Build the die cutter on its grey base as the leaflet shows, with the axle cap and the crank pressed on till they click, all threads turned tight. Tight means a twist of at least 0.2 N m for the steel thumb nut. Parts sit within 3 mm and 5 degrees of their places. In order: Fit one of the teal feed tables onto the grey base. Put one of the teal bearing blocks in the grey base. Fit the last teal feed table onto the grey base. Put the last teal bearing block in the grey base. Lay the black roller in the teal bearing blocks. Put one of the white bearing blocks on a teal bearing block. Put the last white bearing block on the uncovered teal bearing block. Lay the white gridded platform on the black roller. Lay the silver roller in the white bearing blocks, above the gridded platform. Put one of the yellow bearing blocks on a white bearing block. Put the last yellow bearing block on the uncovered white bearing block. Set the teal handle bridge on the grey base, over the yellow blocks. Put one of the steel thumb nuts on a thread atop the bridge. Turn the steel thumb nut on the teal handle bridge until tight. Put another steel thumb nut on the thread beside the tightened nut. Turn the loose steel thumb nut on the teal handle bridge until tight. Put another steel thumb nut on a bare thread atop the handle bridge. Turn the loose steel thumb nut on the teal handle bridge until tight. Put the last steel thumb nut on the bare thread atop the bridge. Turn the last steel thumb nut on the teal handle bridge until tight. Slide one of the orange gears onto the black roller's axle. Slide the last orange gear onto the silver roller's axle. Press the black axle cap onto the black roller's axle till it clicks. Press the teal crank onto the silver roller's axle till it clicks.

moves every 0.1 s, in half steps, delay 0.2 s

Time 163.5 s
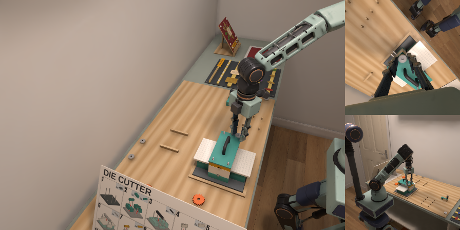C541 R559673419499600500571501430034e637565435

R500500500500396500500
R502500501500398500500
R500500500500398500500e504544533
R500502500500396500500
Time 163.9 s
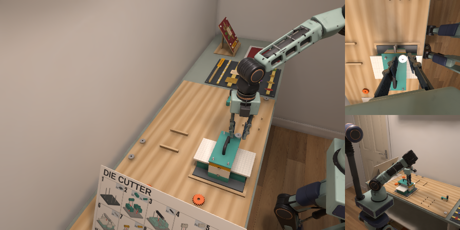C541 R559673419500600500600500501034e639575443

R500502500500396500500
R500500500500420500500e500534519
R500500500500460500500
hold
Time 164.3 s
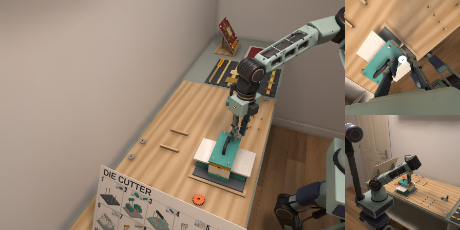C541 R559673419499600500572501570034e640584448

hold
R500500500500502500466
hold
hold
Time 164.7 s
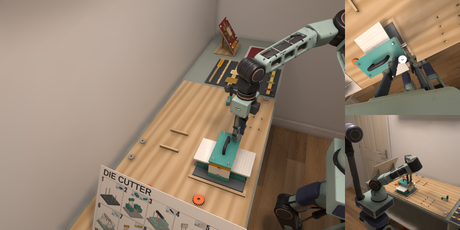C541 R559673419500600500565500576034e640584449

hold
hold
hold
R500500500500522500500
